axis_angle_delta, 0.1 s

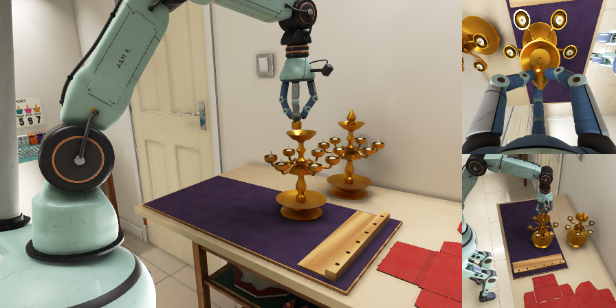R 489 -193 297, 0 0 -100, -76 65 0, 21, tips 0 -16 146, 18 9 147, -17 8 146. Base. Camera -299 -571 418, 76 60 -25, 60 -79 -6

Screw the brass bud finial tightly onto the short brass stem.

position: 0.0 0.0 0.1; gripper: 0.6; thumb: 0.0 2.5 -1.5; index: -3.5 -1.9 -2.7; middle: 3.4 -1.3 -2.3
base: 0.0 0.0 0.0
